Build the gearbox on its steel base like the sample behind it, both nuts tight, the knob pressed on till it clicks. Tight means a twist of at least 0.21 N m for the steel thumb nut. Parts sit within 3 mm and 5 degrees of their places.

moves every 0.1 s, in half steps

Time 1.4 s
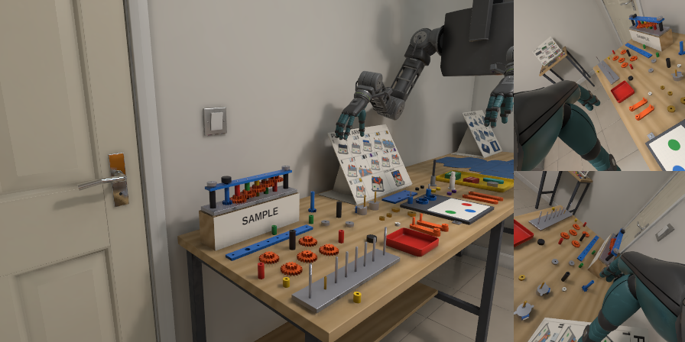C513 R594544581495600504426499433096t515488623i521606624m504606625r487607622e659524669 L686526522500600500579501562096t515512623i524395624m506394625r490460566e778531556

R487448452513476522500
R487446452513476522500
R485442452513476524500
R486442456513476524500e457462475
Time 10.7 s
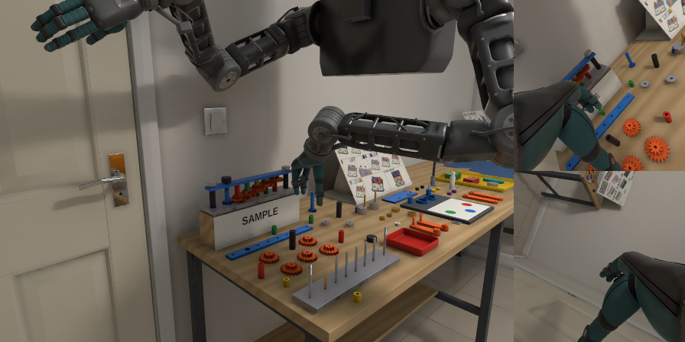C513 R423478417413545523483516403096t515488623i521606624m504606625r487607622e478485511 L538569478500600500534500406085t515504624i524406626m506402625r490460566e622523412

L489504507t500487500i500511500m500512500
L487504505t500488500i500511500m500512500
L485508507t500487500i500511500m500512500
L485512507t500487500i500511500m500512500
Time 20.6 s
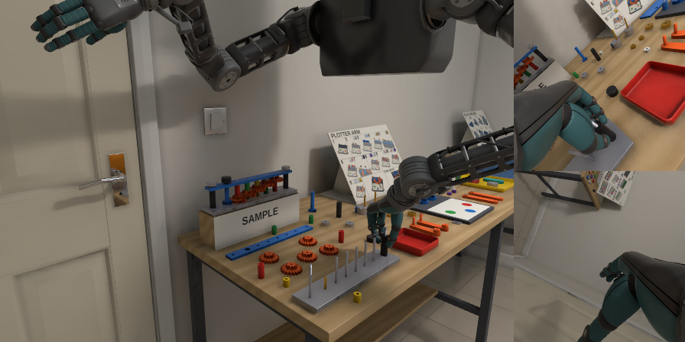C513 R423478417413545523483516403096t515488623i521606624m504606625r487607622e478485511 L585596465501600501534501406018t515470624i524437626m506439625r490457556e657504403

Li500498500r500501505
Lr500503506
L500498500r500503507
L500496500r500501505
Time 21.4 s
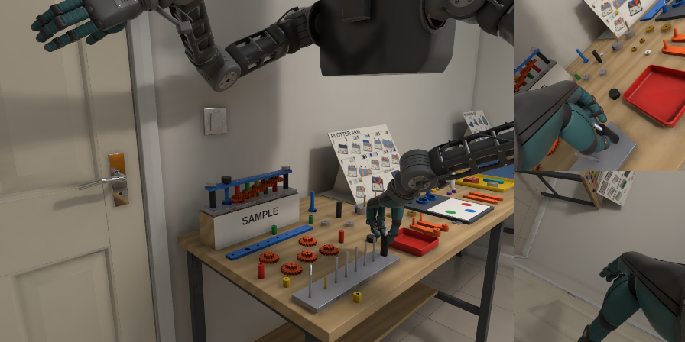C513 R423478417413545523483516403096t515488623i521606624m504606625r487607622e478485511 L585591465500600500534500406021t515471624i524435626m506436625r490460566e659501402

L498430511t500502500i500498500m500498500
L494422528
L490438557
L488470585
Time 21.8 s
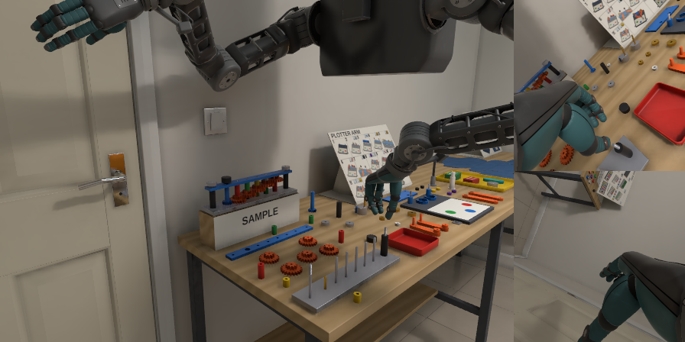C513 R423478417413545523483516403096t515488623i521606624m504606625r487607622e477485511 L584577471500600499534499406024t515473624i524433626m506434625r490460566e660499401

L486500603
L486512610
L485518606
L485520606
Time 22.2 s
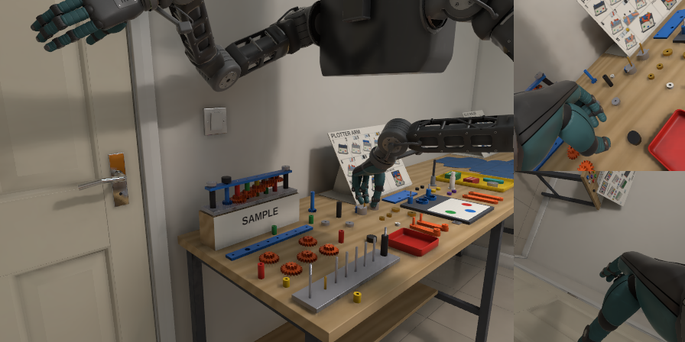C513 R423478417413545523483516403096t515488623i521606624m504606625r487607622e478485511 L581578492500600499534499406025t515473624i524433626m506434625r490460566e656514415

L485518608
L487518607
L487518605502500500500e477544589
L487518605e475538592
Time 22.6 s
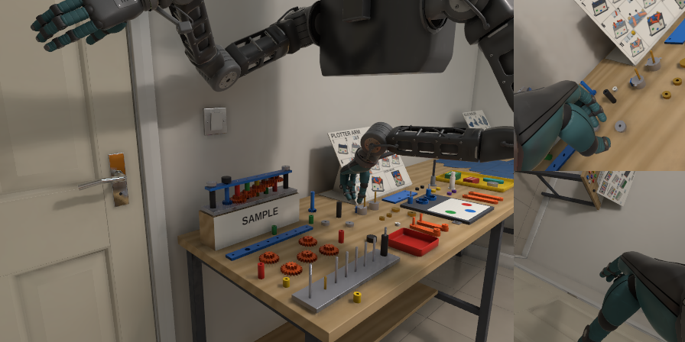C513 R423478417413545523483516403096t515488623i521606624m504606625r487607622e478485511 L578582514500600500534500406025t515473624i524433626m506434625r490460566e651526432

L486518603e473530588
L486518602e472524584
L488518591
L488518576
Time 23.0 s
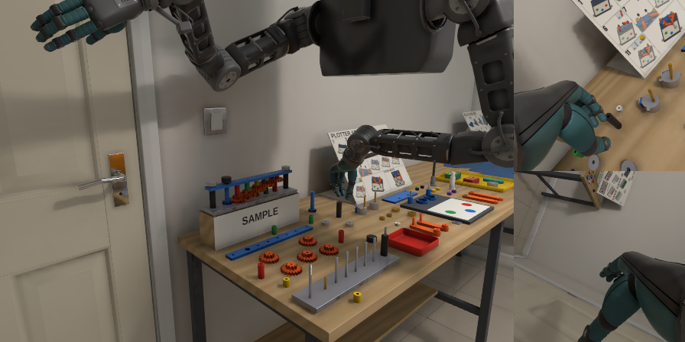C513 R423478417413545523483516403096t515488623i521606624m504606625r487607622e478485511 L575586535500600500534500406025t515473624i524433626m506434625r490460566e645531450

L492518555
L495520534
L499516515500500500500
L501508504
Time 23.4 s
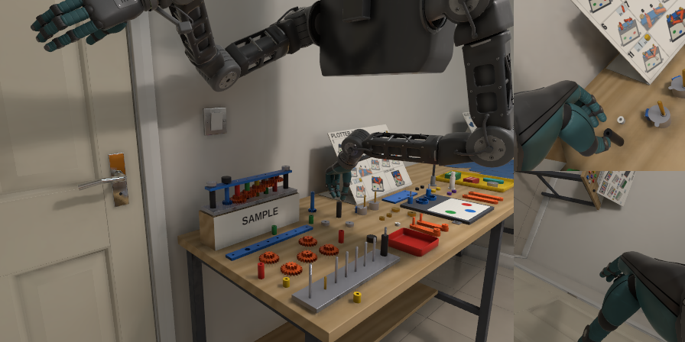C513 R423478417413545523483516403096t515488623i521606624m504606625r487607622e478485511 L574590543500600500534500406025t515473624i524433626m506434625r490460566e642532457

hold
hold
L500514498
L499526496
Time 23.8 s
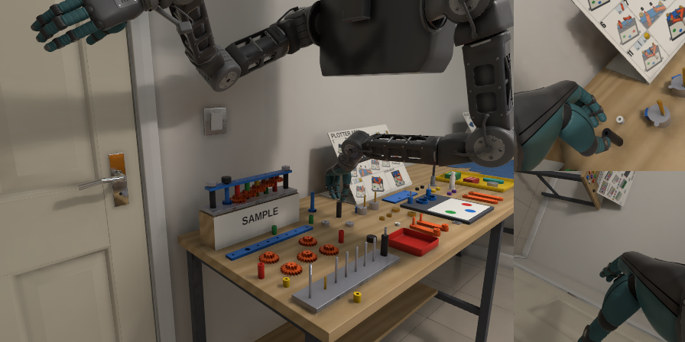C513 R423478417413545523483516403096t515488623i521606624m504606625r487607622e478485511 L574592543500600500534500406025t515473624i524433626m506434625r490460566e642532457

L499532496
L498530498
L500526500
L500520500
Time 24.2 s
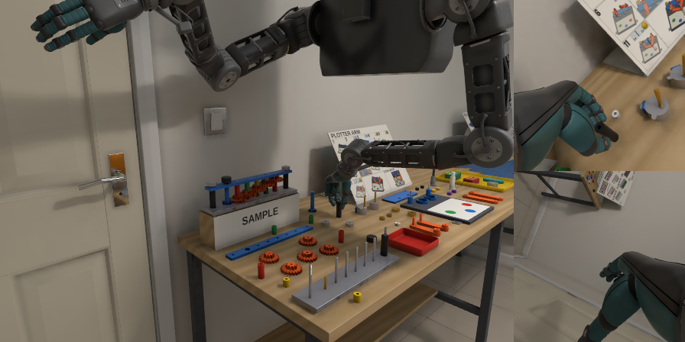C513 R423478417413545523483516403096t515488623i521606624m504606625r487607622e478485511 L573598543500600500534500406025t515473624i524433626m506434625r490460566e640533457

L502512500
hold
L500500500
Lt500494500i500506500m500505500
hold
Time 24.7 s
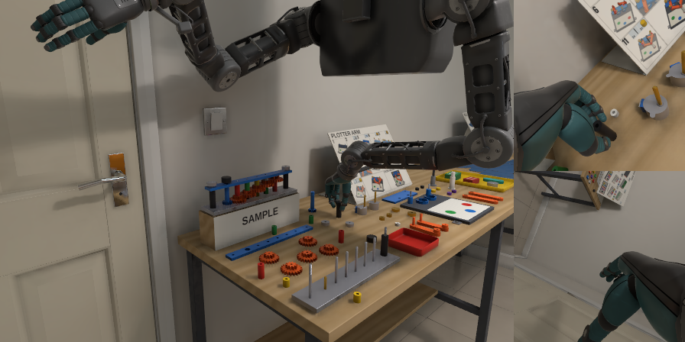C513 R423478417413545523483516403096t515488623i521606624m504606625r487607622e478485511 L574599543500600500534500406023t515472624i524434626m506434625r490460566e640533457

L500502500i500506500m500505500
Lt500495500i500505500m500505500
Lt501498499i500502499m500501499
Lt501494498i499504498m500502498r500500498
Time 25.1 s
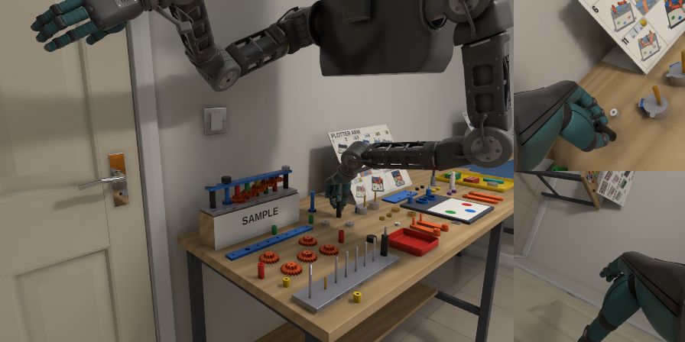C513 R423478417413545523483516403096t515488623i521606624m504606625r487607622e478485511 L574599543500600500534500406012t515467625i524440626m506441625r490460566e640533457

Lt501494498r500500497
Lt501493498i499505499m500503499
Lm500502500r500500497
Lr500500497
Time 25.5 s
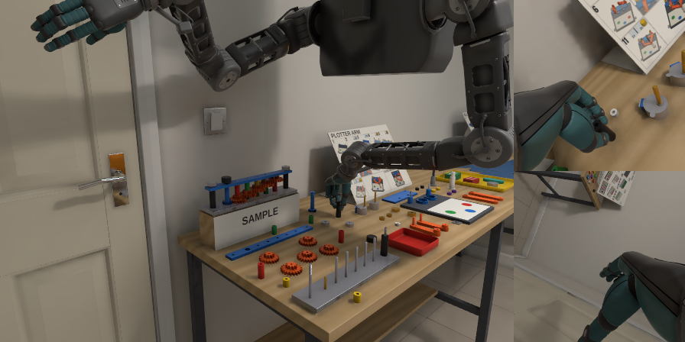C513 R423478417413545523483516403096t515488623i521606624m504606625r487607622e478485511 L574599543500600500534500406010t515466624i524440626m506441624r490460562e640533457

Lt501495499
Lt501496499i499504499r500499497
L500498498
L497490495m500501500
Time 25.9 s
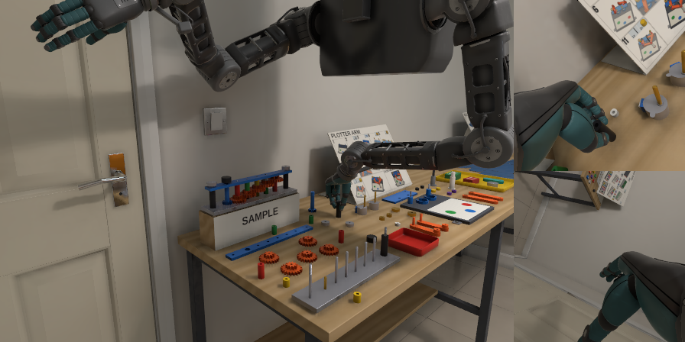C513 R423478417413545523483516403096t515488623i521606624m504606625r487607622e478485511 L574599543500600500534500406011t515466624i524440626m506441624r490459559e640533457

L495482487
L489480470
L482480449
L471480426
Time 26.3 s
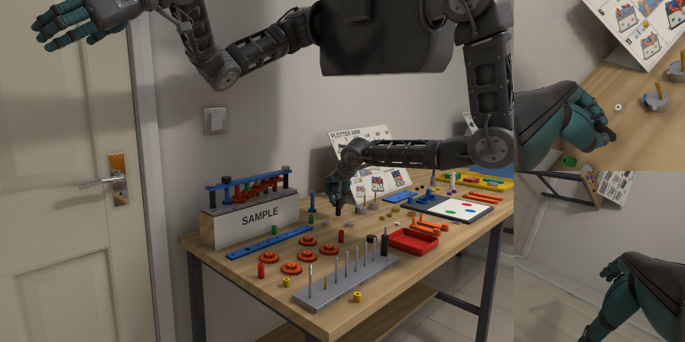C513 R423478417413545523483516403096t515488623i521606624m504606625r487607622e478485511 L571595537500600500534500406011t515466624i524440626m506441625r490459558e640533452

L468480411
L464480402
L462478396
L460478394
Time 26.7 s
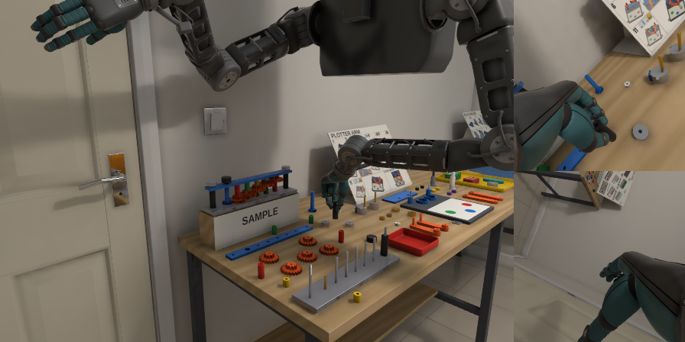C513 R423478417413545523483516403096t515488623i521606624m504606625r487607622e478485511 L564591517500600500534500406011t515466624i524440626m506441625r490459558e638531438

L462478394
L462478394e492480438
L462478394
L462478394
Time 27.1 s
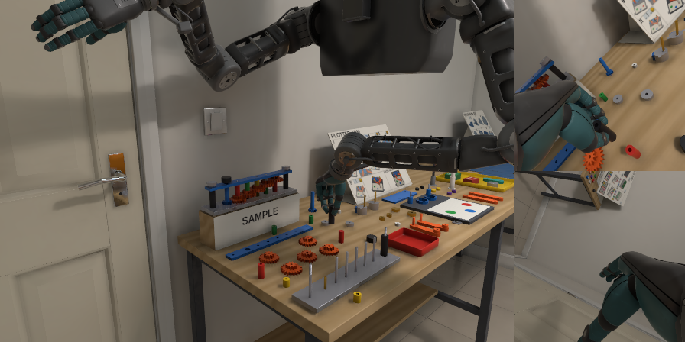C513 R423478417413545523483516403096t515488623i521606624m504606625r487607622e478485511 L557586495500600500534500406011t515466624i524440626m506441625r490459558e637527424

L460478394
L460478394
L462480394t500496499m500502499r500499500
L462478394
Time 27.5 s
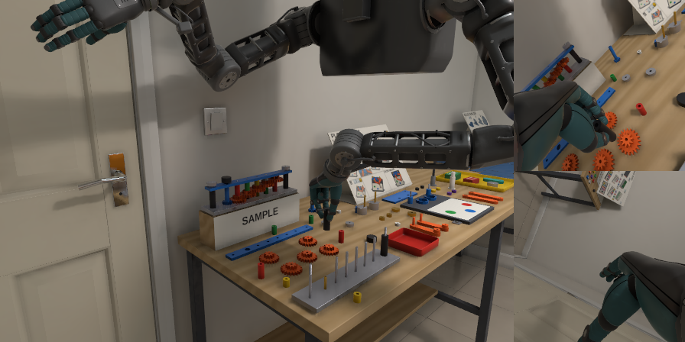C513 R423478417413545523483516403096t515488623i521606624m504606625r487607622e478485511 L549581473500600500534500406011t515466624i524440626m506441625r490459558e634521412

L462478394
L462478394
L462478394
L462478394
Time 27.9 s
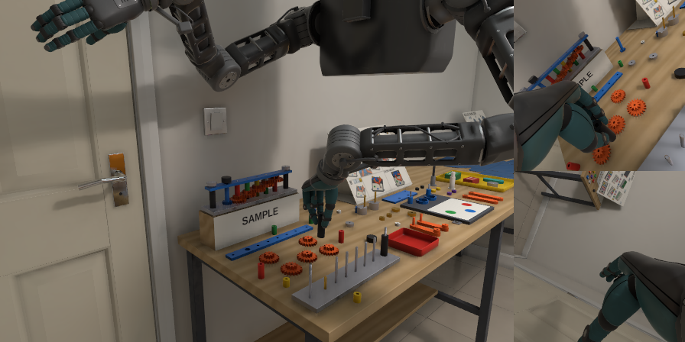C513 R423478417413545523483516403096t515488623i521606624m504606625r487607622e478485511 L541576451500600500534500406011t515466624i524440626m506442624r490458558e631516404

L462478394
L463480398
L464482402
L469490415
